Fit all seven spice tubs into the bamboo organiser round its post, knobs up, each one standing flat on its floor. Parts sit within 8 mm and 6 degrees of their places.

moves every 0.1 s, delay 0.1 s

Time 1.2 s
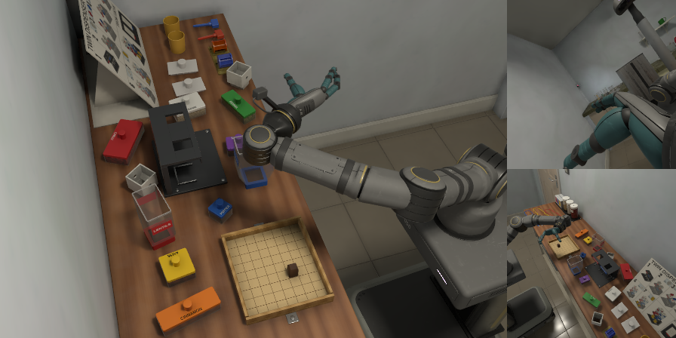C550 R528692475504505600599485497080t513490603i518589604m503590605e574706407

hold
Rm500499500
Ri498500500m500484499
Ri496500500m500463488
Ri496500500m501452468
Ri497500500m502463463
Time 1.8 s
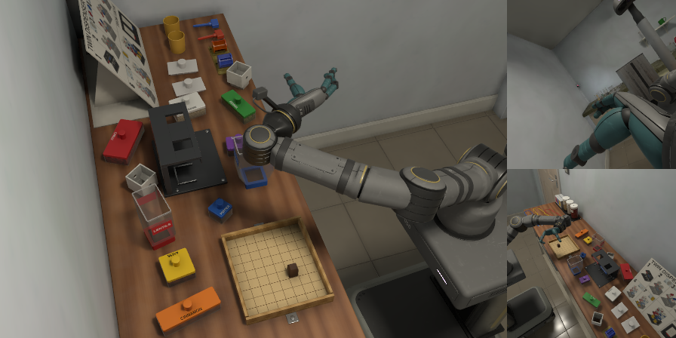C550 R528692475504505600599485497069t513490603i515589604m504554594e574706407

Rm502483472
hold
Rm500498494
Rm500499495
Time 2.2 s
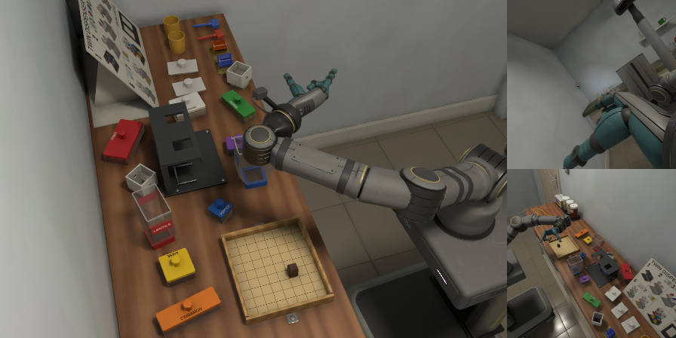C550 R528692475504505600599485497060t513490603i513589604m505537566e574706407

B505498497
B517492490
B530486483
B537482479
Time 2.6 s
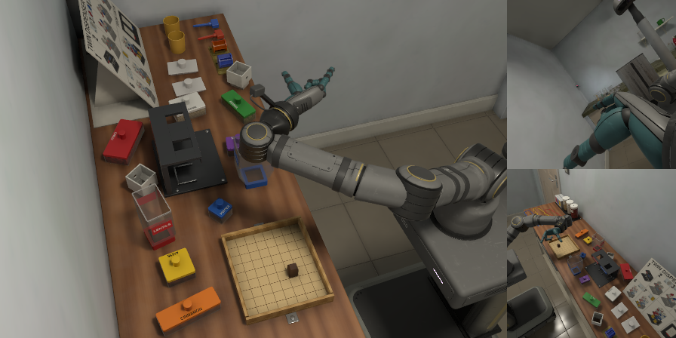C550 R523692478506505600599485495060t513489603i513589604m505536562e567706409

R497501501 B533484481
B520491488
hold
hold
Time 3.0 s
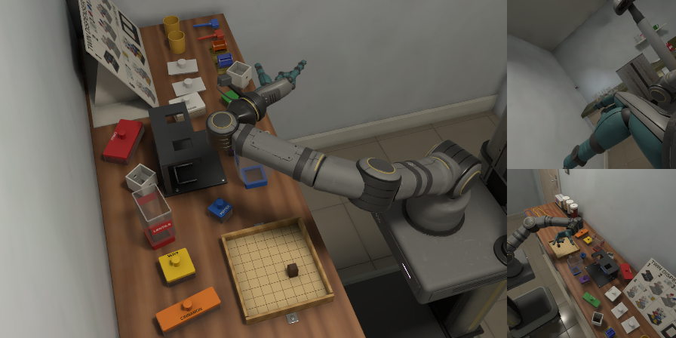C550 R513692484510505599598485491060t513489603i513589604m505536562e556706413

hold
hold
hold
hold
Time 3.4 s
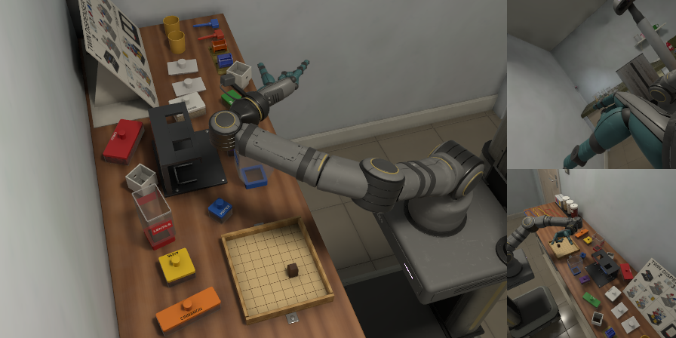C550 R514692483510505599599485491060t513489603i513589604m505536562e556706412

hold
Re502494503
Re504486507
Re505480511
Re506478513
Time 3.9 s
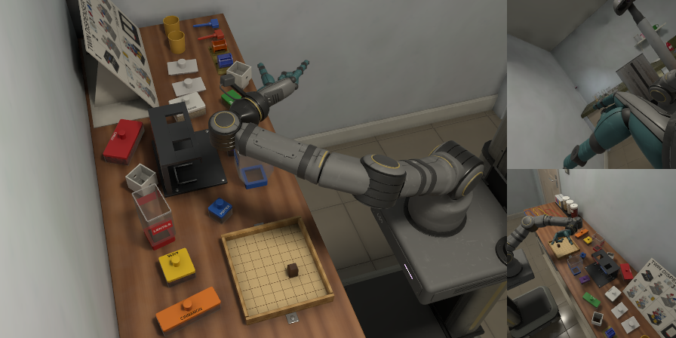C550 R514692483510505599598485491060t513489603i513589604m505536562e557703414

Re505479515
R499501501499498499500t500506501i500495501
R497503502498496498500t500511501i500489501e506489504
R495505503497491495500t500512501i500488501
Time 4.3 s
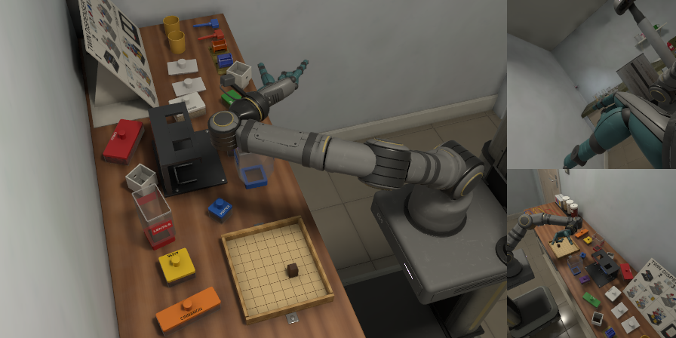C550 R513692484508506600599484493052t513495604i513583605m505536562e559697418

R493506504495487493500t500513500i500487500
R492507504493484491500t500512500i500487500
R492508504492482490500t500512500i500488500
R493508504492481489500t500507500i500494500
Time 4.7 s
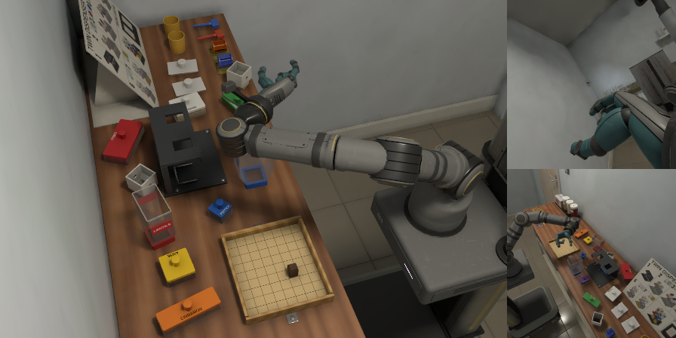C550 R510695485491513599596475512030t513509605i513567605m505536562e565691416

R494507504492480489500t501518497i501483497m500500498
R494506504492480489500t500502500i500499500m500501500
R494506504492481489500t500503500i500496500
R494506504492481489500t499495501i499507501m500500501
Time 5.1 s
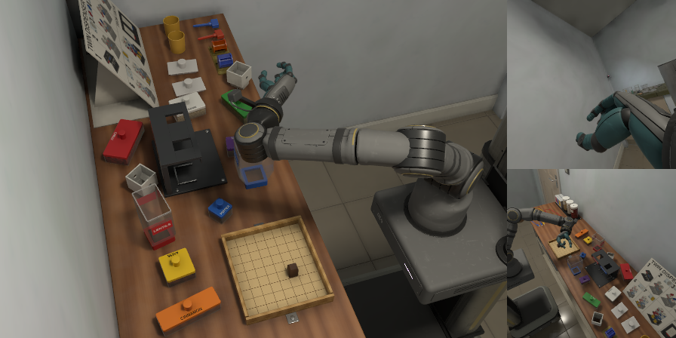C550 R507698486468527591584463540018t513517604i513560605m505537562e574683416

R494505504492481490500m500500501
R494504504492481490500
R494504505493481490500
R494504505493480489500t500499500
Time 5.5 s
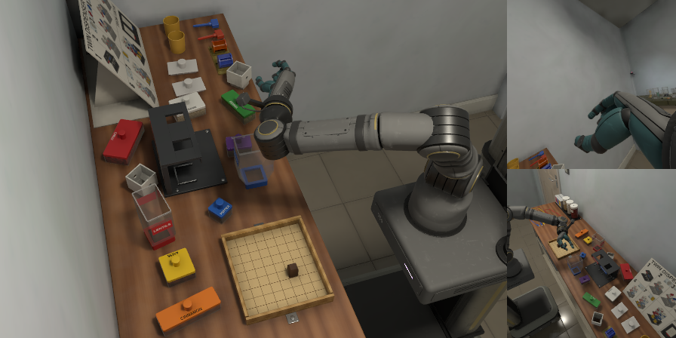C550 R505700487454538580569459559022t513515604i513564605m505537562e584676421

R495505505492480489500
R494505504492480489500
R494505505492481489500
R493505505493481489500
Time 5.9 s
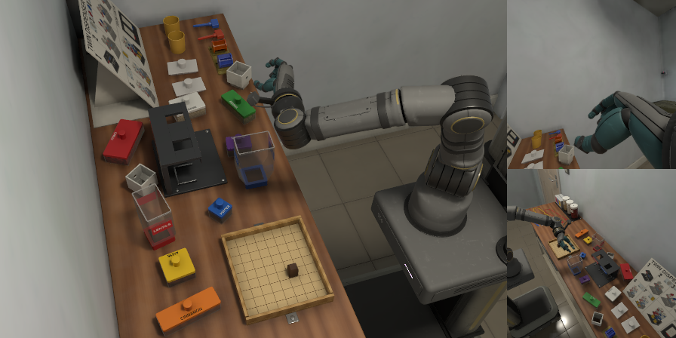C550 R502702488443552563546457578023t513515604i513564605m505537562e594669434

R494505505492481490500
R493505505492481490500
R493504505492481490500e520502554
R493504505493480489500
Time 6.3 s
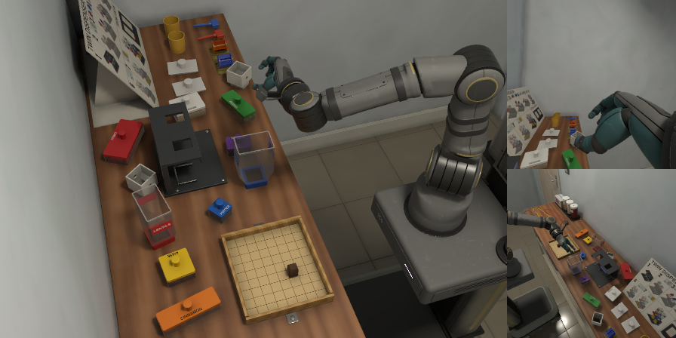C550 R500705489438565543522461590023t513515604i513564605m505537562e601668451

R492505505492480489500
R492506506492480489500
R492505505492481489500
R492506505493481490500
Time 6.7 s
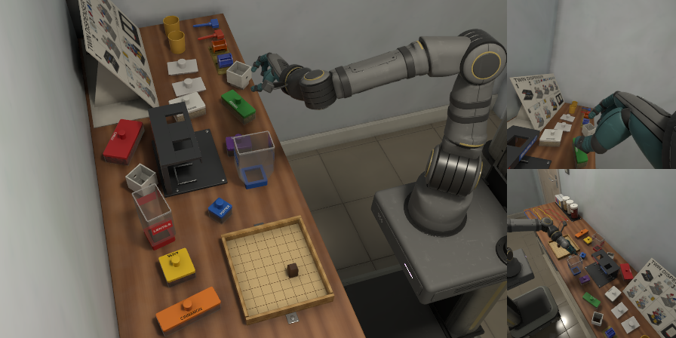C550 R497707490440577521494469595023t513515604i513564605m505537562e607671465

R491506505492481490500
R491507505492480490500
R490506505492480489500
R490507506493480489500e494521536
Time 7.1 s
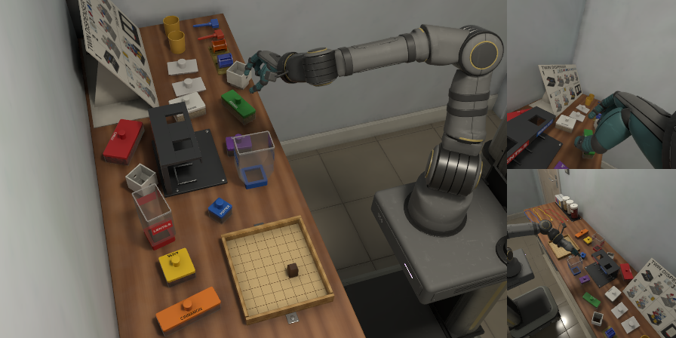C550 R495710491447585500468481593023t513515604i513564605m505537562e608675475

R489509506493481489500e489524537
R489510505493482490500
R489510505493484490500
R490509503495486492500
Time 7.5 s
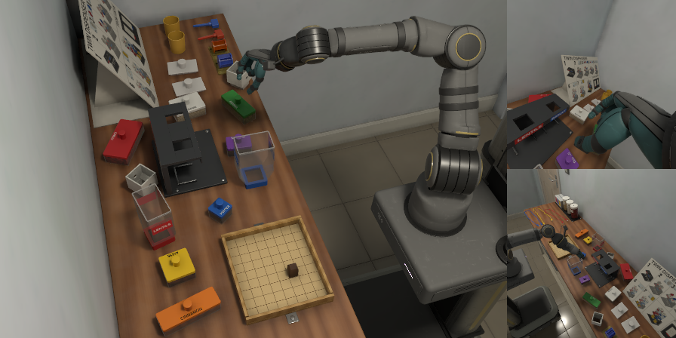C550 R491713492461590482446494584023t513515604i513564605m505537562e603683487

R491509503496490495500
R494507502498494497500
R497505501
hold
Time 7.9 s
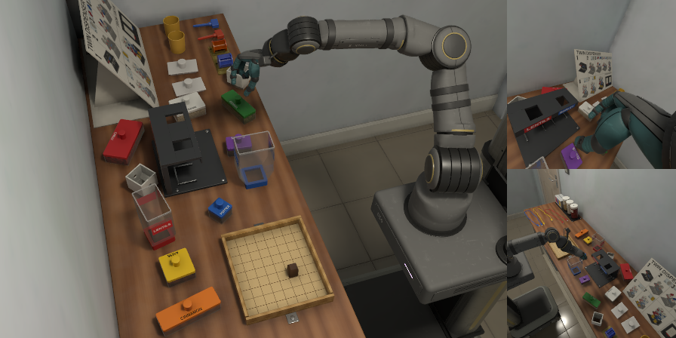C550 R489716493468591475438500579023t513515604i513564605m505537562e600687491

hold
hold
R499508501
R498519503
R497535506
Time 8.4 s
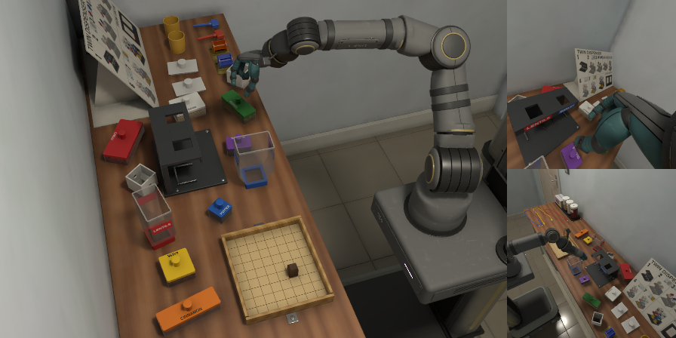C550 R489717493468591475438500579023t513515604i513564605m505537562e600687491

R497546508
R497556509
R497560510
R496559509
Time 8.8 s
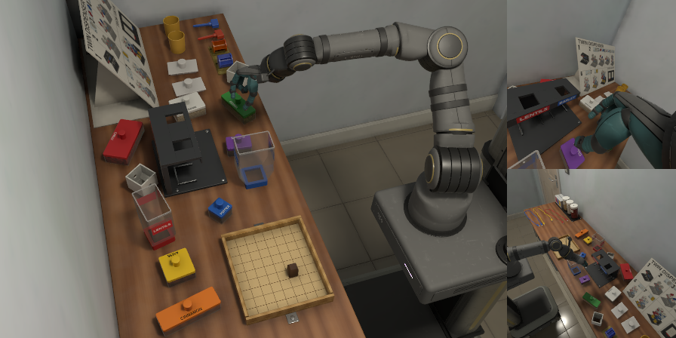C550 R489734496468591475438500579023t513515604i513564605m505537562e600691494

R497554508
R498545506
R499534504
R499521502
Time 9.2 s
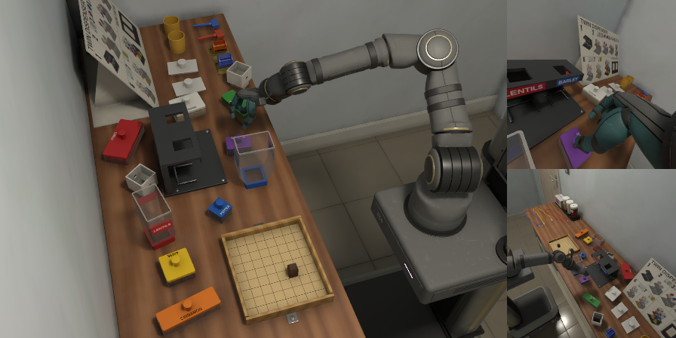C550 R488753499468591475438500579023t513515604i513564605m505537562e597695497

R499511501
hold
hold
hold
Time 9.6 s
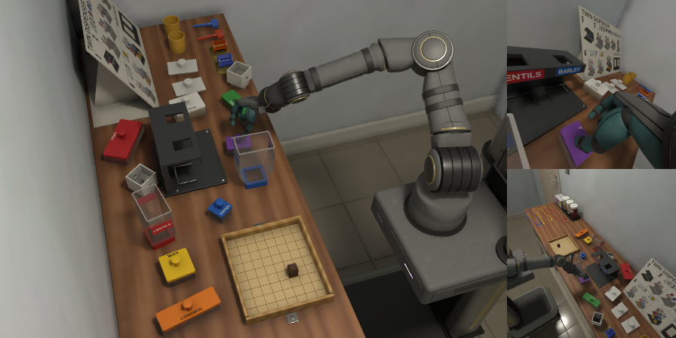C550 R487757499468591475438500579023t513515604i513564605m505537562e596696497

R499510499t500503500i500498500
R498519499t500505500i500496500
R498526499499500501500t500505500i500496500
R499523500t500505500i500496500
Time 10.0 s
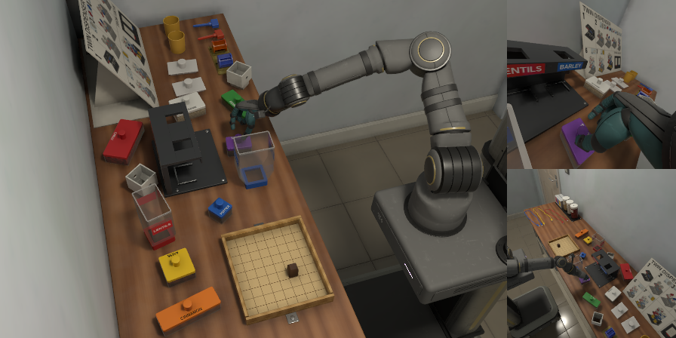C550 R487763499467591475438500579017t513519604i513561605m505537562e595698498

R500515500t500504500i500496500
Rt500504500i500496500
Rt500504500i500496500
Rt500504500i500496500
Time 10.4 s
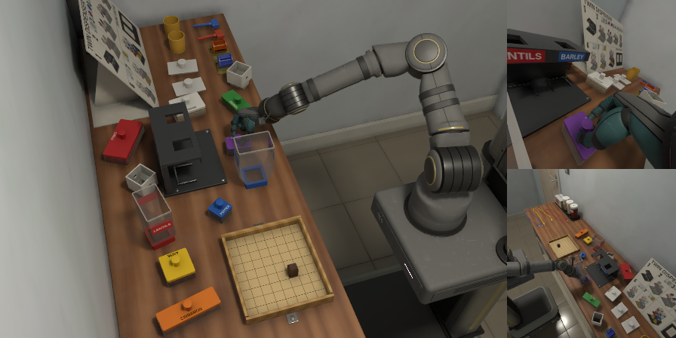C550 R487766499467591474438500579011t513523605i513556605m505537562e595699499

Rt500504500i500496500
Rt500504500i500496500
Rt499505500i500496500
R499500499t499505500i500496500
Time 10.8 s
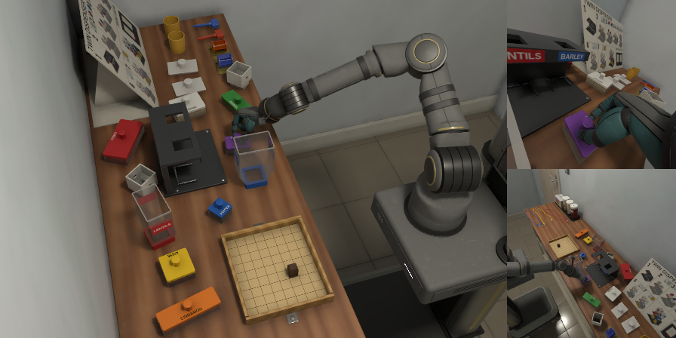C550 R487766499467591474438500579006t514526605i513553605m505537562e595699499

Rt499501500i500499500
Rt500504498i501495498m500500499
Rt500506498i501493498m500500497
R499499500t500507498i501492498
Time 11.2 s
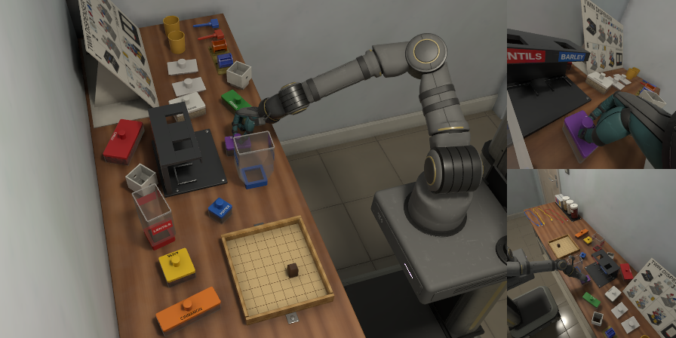C550 R487766499467591474438500579005t513527604i513552605m505537562e594699499

R499492500t500505499i501495499m500500497
R499482500m500500497
R500467500
R500455500
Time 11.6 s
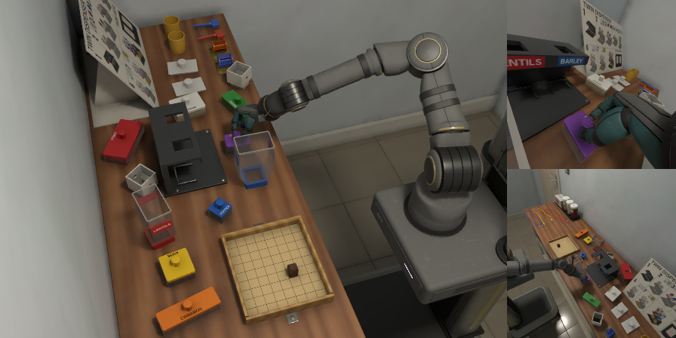C550 R487761499467591474438500579005t513527605i513552605m505537558e596697498

R500444499
R500439498
R501436494
R503437489t501507498i500494498m500500499
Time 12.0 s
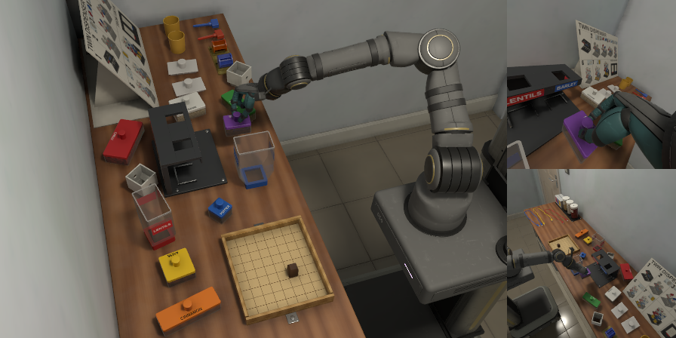C550 R487740499467591474438500579005t513527605i513552605m505537557e599692495

R505440480500499500500
R508446471500498500500m500500498
R511458459
R514471450501498500500i501493498
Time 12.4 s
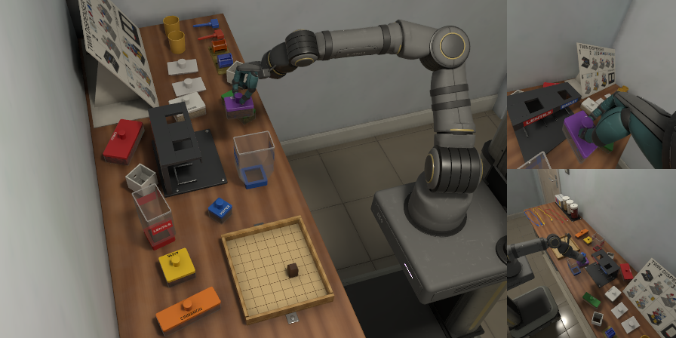C550 R490720490467591474437500578004t513527605i513552605m506537556e601687490

R516487442501497500500
R516500440500497500500
R517511440500497500500
R516518441500497500500
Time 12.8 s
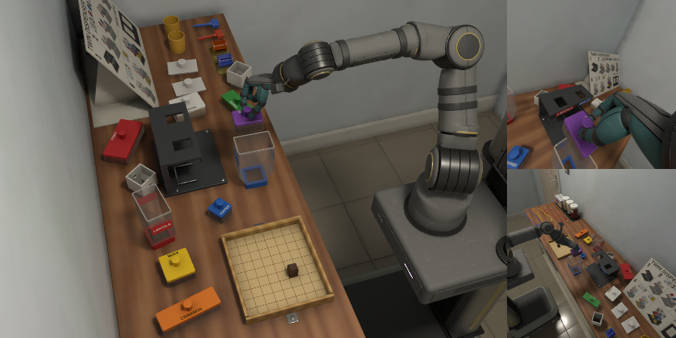C550 R496718469468591474435499576004t513527605i513552605m506537555e605681485

R516522441500497500500
R516524442499497500500
R516524443499497500500
R516525443500497500500
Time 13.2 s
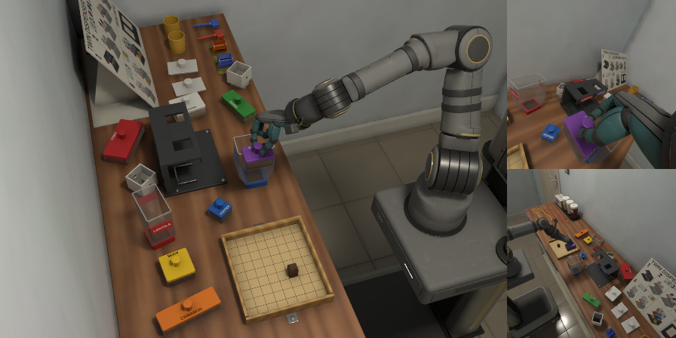C550 R502727448468591473432498574004t513527605i513552605m506537555e606677479

R516526444500497500500
R516528444e489487474
R515530446500497501500
R515532448
